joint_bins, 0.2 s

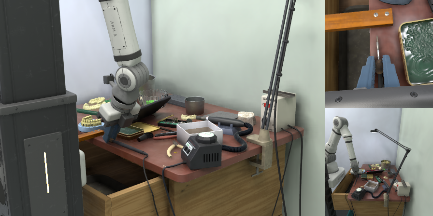R joints 108 28 140 49 36 18, 65 -302 16, 49 7 -87, 13 -99 0, 12. Torso joints 421. Base. Camera -1098 339 469, 78 -56 -27, -58 -81 -2

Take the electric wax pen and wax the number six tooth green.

128 118 128 118 135 140 0 128 128 128 128
